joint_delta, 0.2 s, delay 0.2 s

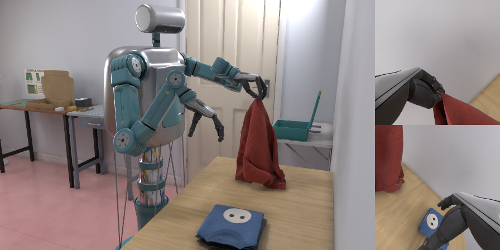R joints 19 26 -2 142 26 -114 24, 395 -262 270, 0 0 -100, 100 0 0, 96, tips 15 -12 123, 21 106 124, 4 106 125. L joints 74 20 -69 120 12 -99 72, 518 30 371, 46 -3 -89, -89 5 -46, 0, tips 14 -47 122, 25 -53 124, 5 -56 124. Torso joints 360. Base. Camera 799 -1299 580, -40 88 -24, 91 42 0

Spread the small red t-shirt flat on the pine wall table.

R502500500500501498500500 L560500536524522487473500t505479490i495515493m500507497
